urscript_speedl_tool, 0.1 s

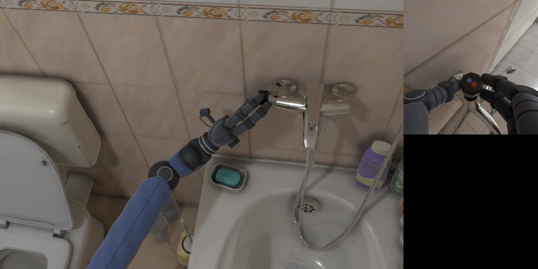R 24 1153 753, 78 -54 32, -12 -63 -77, 32, tips 0 -28 176, 15 27 178, -15 27 178. Camera 2115, -10 86 50, 99 12 0

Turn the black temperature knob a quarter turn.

speedl(in_tool([0.000, 0.000, 0.000, 0.00, 0.00, 0.00]), a=5)
rq_move(226)
set_thumb([0.000, -0.070, 0.027])
set_index([0.000, 0.052, 0.019])
set_middle([0.000, 0.054, 0.019])
